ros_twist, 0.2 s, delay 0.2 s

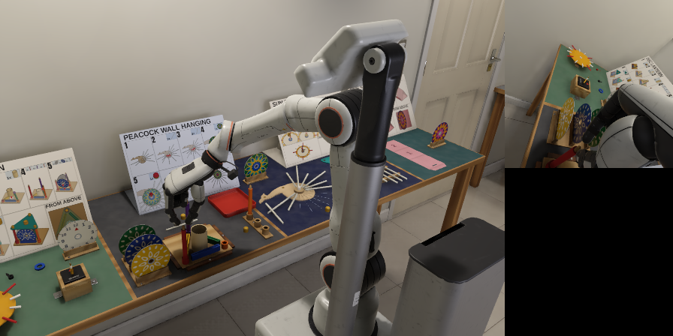R 537 206 170, 4 6 -100, 34 94 7, 2, tips 21 50 176, 23 83 178, 9 63 93, -14 59 83, -31 58 75. Base. Camera -440 625 923, 73 -49 -48, -55 -84 2

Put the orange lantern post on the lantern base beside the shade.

twist: {linear: {x: 0.061, y: -0.199, z: 0.051}, angular: {x: -0.02, y: 0.01, z: -0.11}}
gripper: {position: 0.026}
thumb: {thumb_x: 0.000, thumb_y: 0.000, thumb_z: 0.000}
index: {index_x: 0.000, index_y: 0.000, index_z: 0.000}
middle: {middle_x: 0.003, middle_y: -0.010, middle_z: 0.027}
ring: {ring_x: 0.000, ring_y: -0.002, ring_z: 0.016}
little: {little_x: 0.002, little_y: -0.002, little_z: 0.014}
cmd_vel: {linear: {x: 0.000, y: 0.000}, angular: {z: 0.00}}
